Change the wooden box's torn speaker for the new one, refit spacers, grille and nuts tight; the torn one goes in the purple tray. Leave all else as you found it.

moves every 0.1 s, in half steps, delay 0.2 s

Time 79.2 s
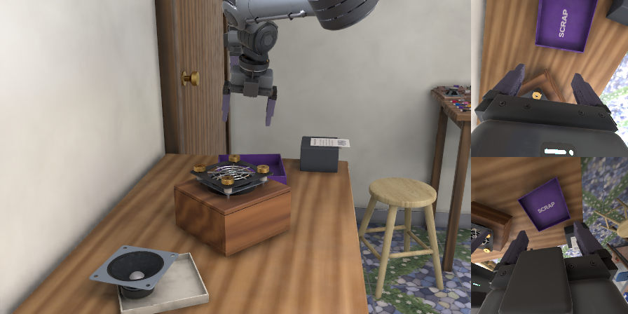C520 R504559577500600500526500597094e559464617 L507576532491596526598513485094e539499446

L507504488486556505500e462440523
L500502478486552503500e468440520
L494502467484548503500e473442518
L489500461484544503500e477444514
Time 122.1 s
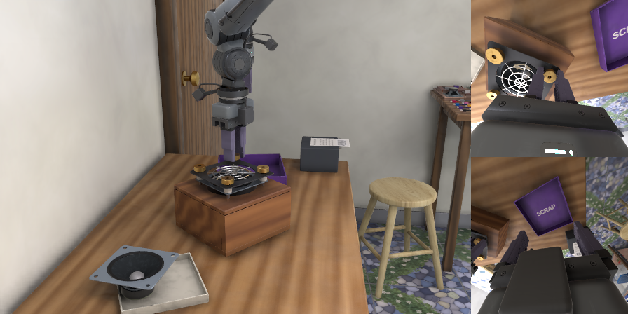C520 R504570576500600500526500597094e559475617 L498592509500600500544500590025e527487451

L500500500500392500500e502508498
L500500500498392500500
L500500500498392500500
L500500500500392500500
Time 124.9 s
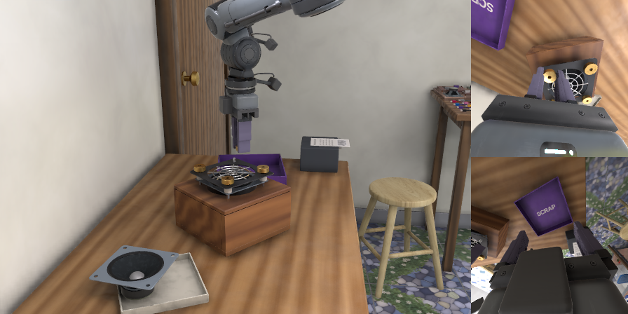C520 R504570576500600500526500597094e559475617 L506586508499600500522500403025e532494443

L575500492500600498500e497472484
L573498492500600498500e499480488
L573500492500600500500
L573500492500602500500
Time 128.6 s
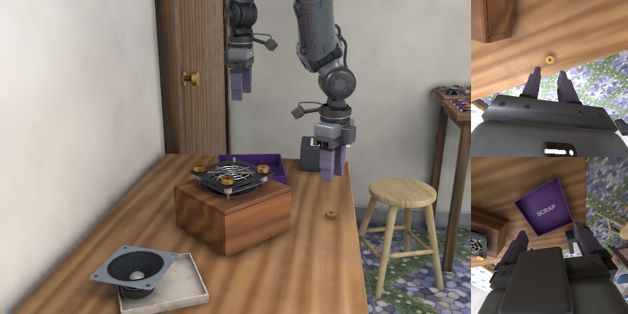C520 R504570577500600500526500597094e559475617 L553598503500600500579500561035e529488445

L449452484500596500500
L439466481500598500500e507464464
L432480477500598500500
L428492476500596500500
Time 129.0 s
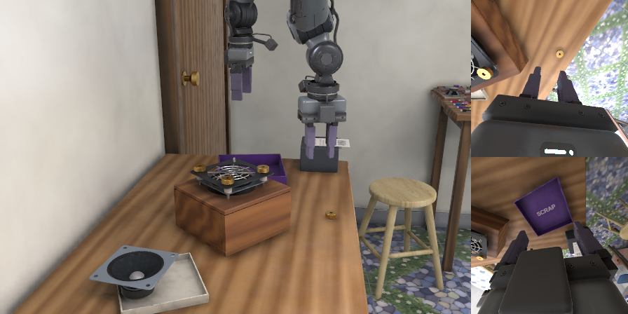C520 R504570576500600500526500597094e559475617 L542587499500600500600500491035e528476439

L423498478500596500500
L426500476500596500500
L428500476500586500500
L431500479500568500500
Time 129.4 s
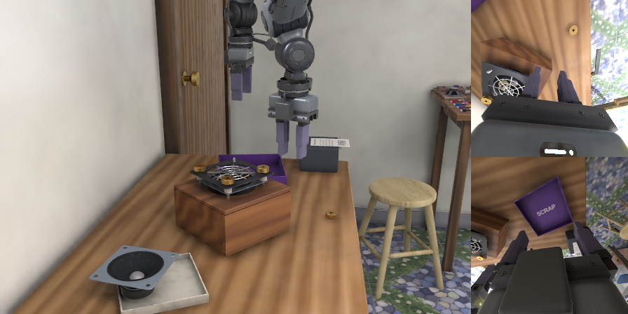C520 R504570577500600500526500597094e559475617 L526586494500600500568500427035e529470436

L449504486500542500500e495484510
L469510490500518500500e493484515
L484508495e495494512
hold
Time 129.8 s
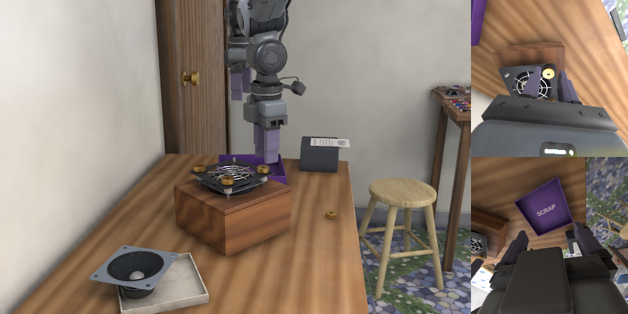C520 R504570576500600500526500597094e559475617 L514587490500600500539500408035e528466438

hold
hold
hold
L502510500500498500500
L504520500500496500500
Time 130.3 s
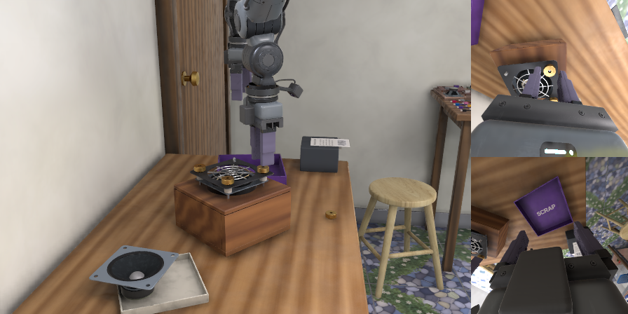C520 R504570576500600500526500597094e559475617 L514587490500600500539500408035e528466438

L504524500500496500500
L500522500500496502465
L500514500
L500506500
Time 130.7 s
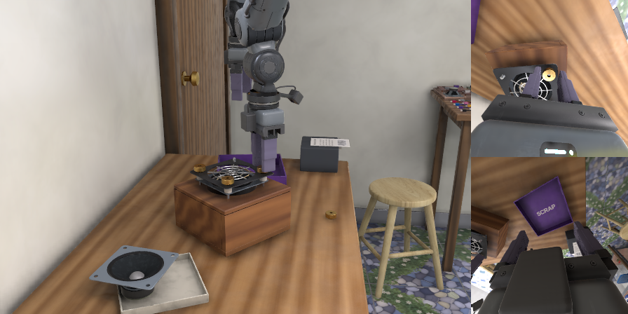C520 R504570576500600500526500597094e559475617 L514592490500600500541500409035e528469440

hold
L500500500500496500500
L500500498500480498500
L500500498500458498500
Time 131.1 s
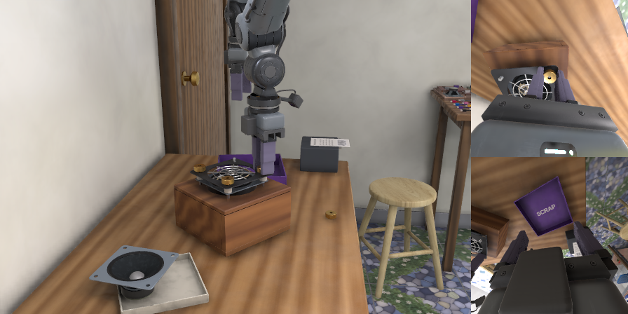C520 R504570577500600500526500597094e559475617 L514593490499600500542500409024e528470440

L500500500500428500500e509524483
L500500500498402500500e514536475
L500500498500392500500
L500500498500392500500
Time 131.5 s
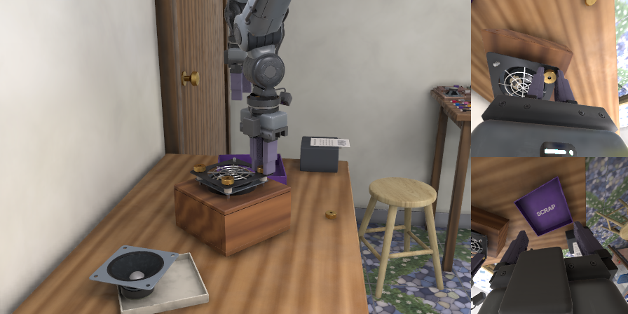C520 R504570577500600500526500597094e559475617 L514593490500600500581500442024e529475436

L500500498500392500500
L502500498500392500500
L502500498500392500500
L502500498500392500500e507512492
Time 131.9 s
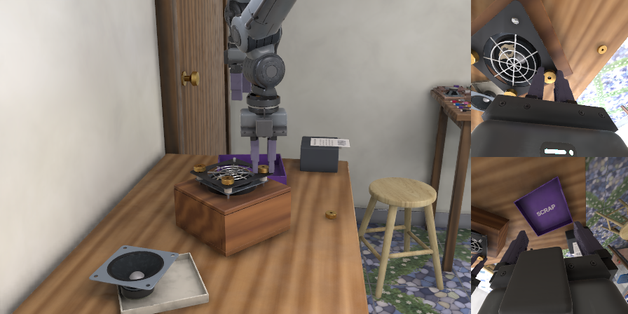C520 R504570577500600500526500597094e559475617 L514593490500600500598500521023e532480433

L502500498500392500500
L502500498500392498500
L502500498500392498500
L502500498500392500500
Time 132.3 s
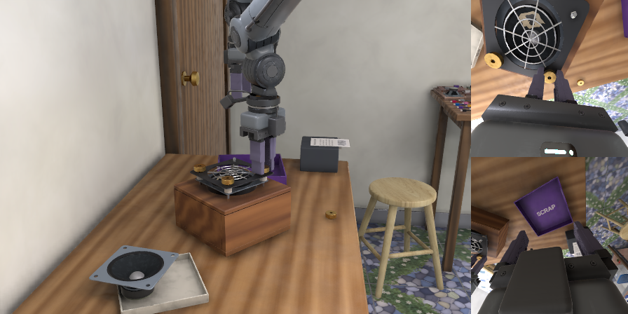C520 R504570577500600500526500597094e559475617 L514593490500600500550500587023e534484431

L504500500500392500500
L504500500500392498500e506514496
L504500500500392498500
L504500500500392500500e504508498
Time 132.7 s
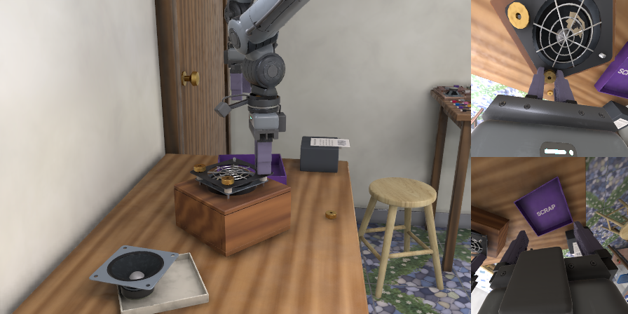C520 R504570576500600500526500597094e559475617 L514593490500600500469500595023e536488429

L504500500500392500500
L502500500500392498500
L502500502500392498500e504510498
L502500502500392500500
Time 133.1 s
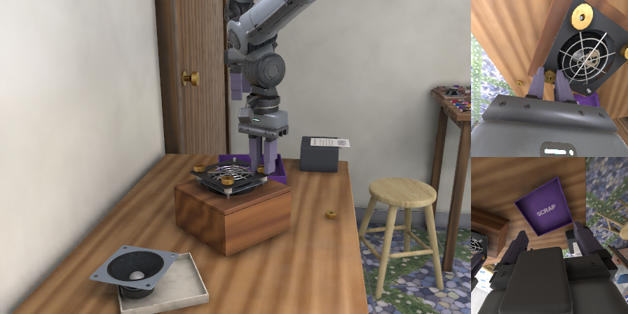C520 R504570577500600500526500597094e559475617 L514593490500600500409500541023e537491429

L502500502500392500500
L502500502500390500500
L502500502500392500500
L502500502500392500500e506512498
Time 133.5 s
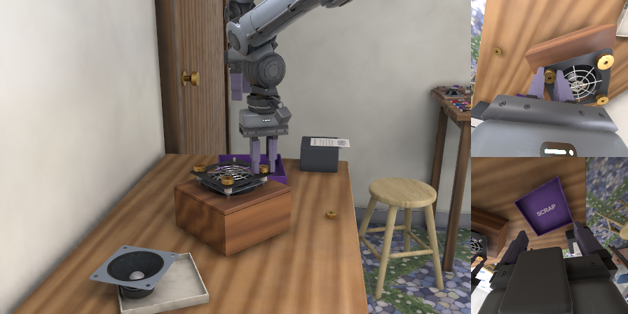C520 R504570576500600500526500597094e559475617 L514593490500600500408500460023e539494428

L500500502500392500500
L500500502500392500500
L500500502500392500500e506510498
L500500500500396500512
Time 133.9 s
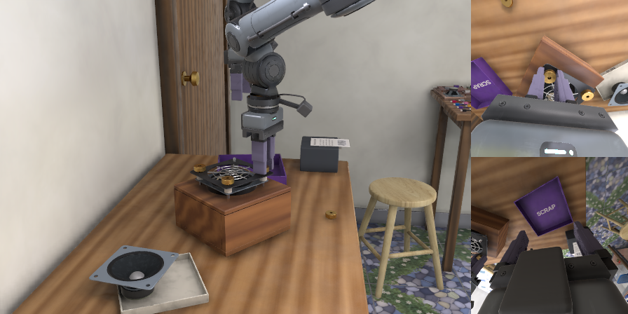C520 R504570576500600500526500597094e559475617 L514593490500600500468500405023e541497427

L500500500500414500500
L500500500500438500500
L500500500500468500500
L500500500500490500500
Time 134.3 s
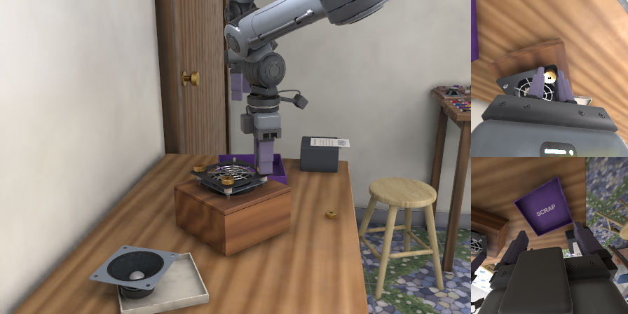C520 R504570577500600500526500597094e559475617 L514593490500600500532500405023e542499427

hold
hold
hold
hold
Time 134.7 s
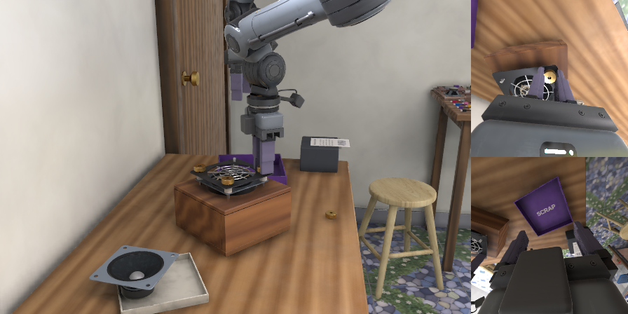C520 R504570576500600500526500597094e559475617 L514593490500600500536500407023e542500427

hold
hold
L500500500500518500500
L500500500500542500500
L500500500500572500500
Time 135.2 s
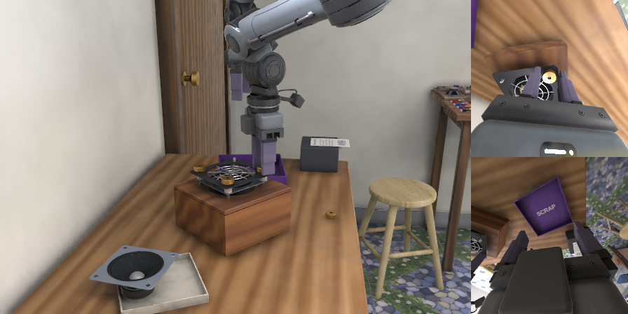C520 R504570576500600500526500597094e559475617 L514593490500600500534500406035e542500427

L500500500500596500500e490484501
L500500500500606500500
L500500500500608500500
L500500500500608500500
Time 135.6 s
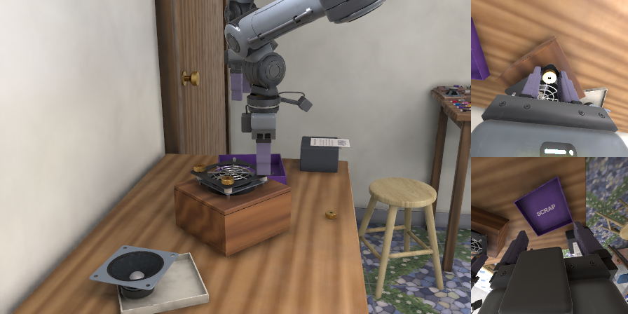C520 R504570576500600500526500597094e559475617 L514593490500600500475500403035e540497428

L500500500500608500500e490482505
L500500500500608500500
L500500500500608500500
L500500500500608500500
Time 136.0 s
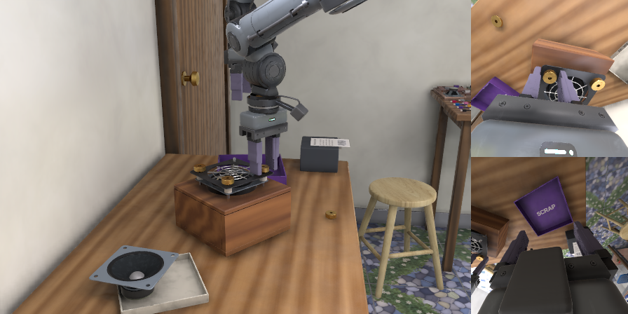C520 R504570576500600500526500597094e559475617 L514593490500600500411500454035e538493428

L500500500500610500500
L500498500500608500500e490480505
L500500500500608500500
L498500500500608500500
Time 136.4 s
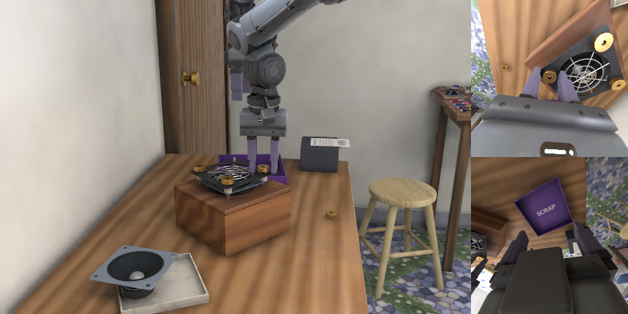C520 R504570576500600500526500597094e559475617 L514593490500600500406500535035e537490429

L500500500500608500500
L500500500500608500500
L500500500500608500500e489478507
L500500500500608500500
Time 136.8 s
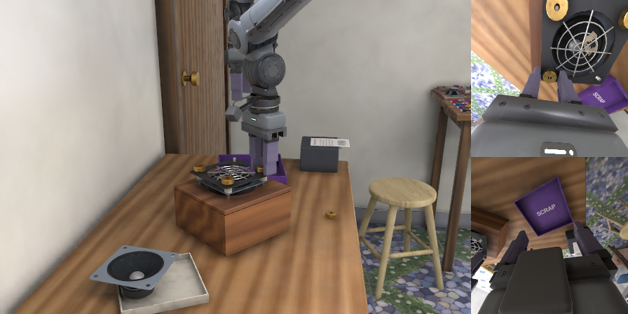C520 R504570576500600500526500597094e559475617 L514593490500600500463500593035e535487430

L500498500500608500500
L500500500500608500500
L500500500500608500500
L500500500500608500500e491478507
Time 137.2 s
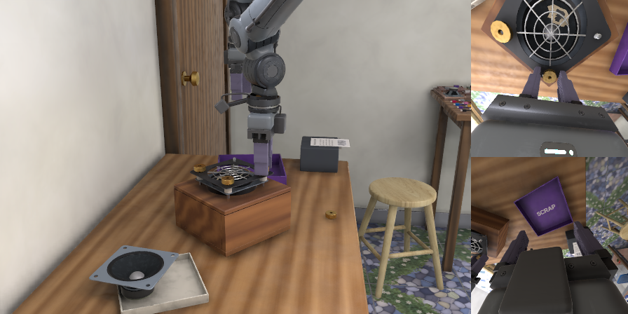C520 R504570576500600500526500597094e559475617 L514593490500600500544500590035e533483431

L500500500500608500500
L498500500500608500500
L500500500500608498500
L500500500500608500500e489474515
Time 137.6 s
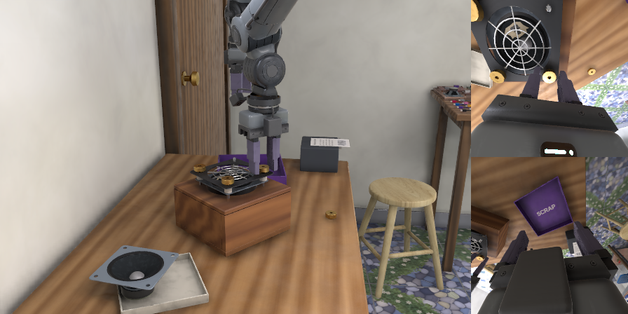C520 R504570576500600500526500597094e559475617 L514593490500600500596500528035e531479434

L500500500500608500500
R500500500 L500498500500608500500
L500500500500604500465
L500500498500582500500
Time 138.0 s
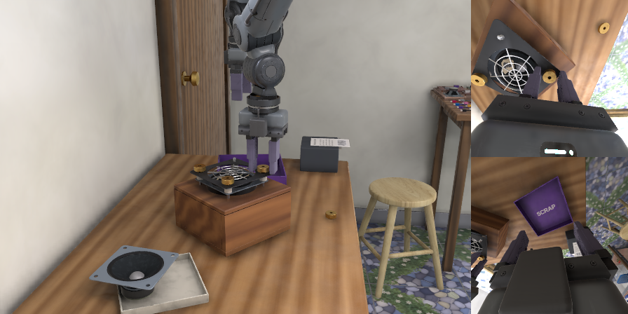C520 R504570576500600500526500597094e559475617 L514593490500600500585500448035e529474437

L500500500500554500500
L500500500500526498500
L500500500500504500500
L500500498500480500500
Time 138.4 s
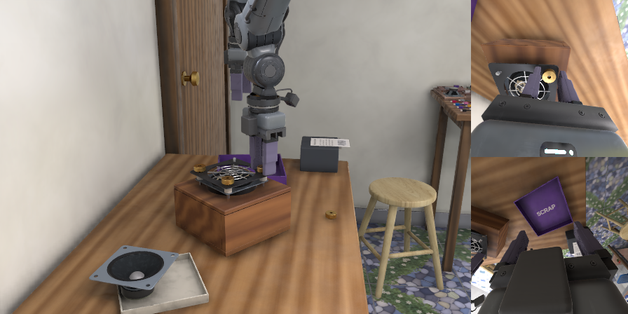C520 R504570576500600500526500597094e559475617 L514593490500600500546500411029e528471439

L500500500500458500500
L500500500500428500500
L500500500500402500500
L500500500500394500500e507516488
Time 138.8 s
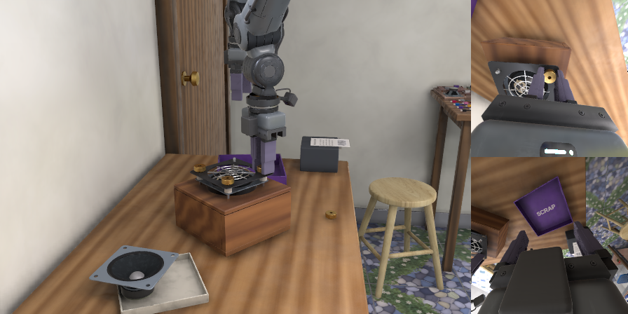C520 R504570577500600500526500597094e559475617 L514593490500600500565500424023e529474437

L500500500500392500500
L500500500500392500500
L500500500500392500500
L500500500500392500500
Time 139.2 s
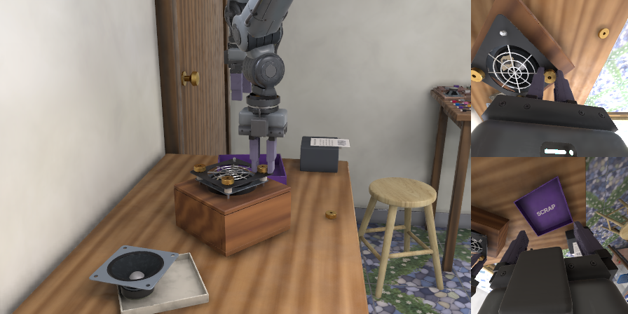C520 R504570577500600500526500597094e559475617 L514593490500600500600500495023e531478434

L500500500500392500500
L500500500500392500500e507514492
L500500500500392500500
L500500500500392500500
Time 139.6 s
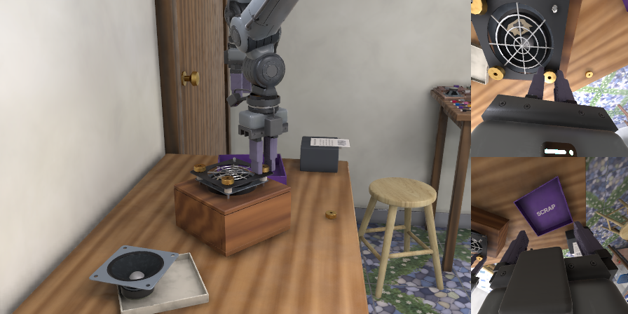C520 R504570576500600500526500597094e559475617 L514593490500600500571500570023e533482432

L500500500500390500500
L500500500500390500500
L500500500500392500500e506514496
L500500500500394498500
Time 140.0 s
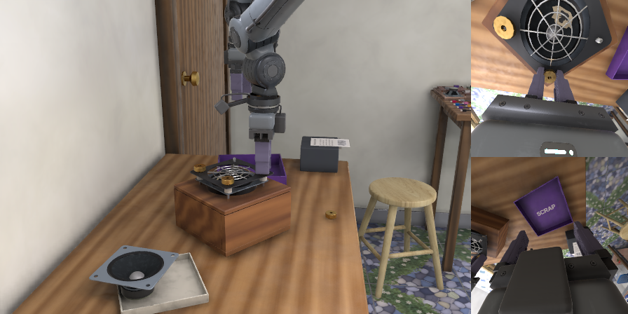C520 R504570576500600500526500597094e559475617 L514593490500600500495500600023e535487430

L500500500500392498500
L500500500500390500500
L500500500500392500500e506512496
L500500500500392500500
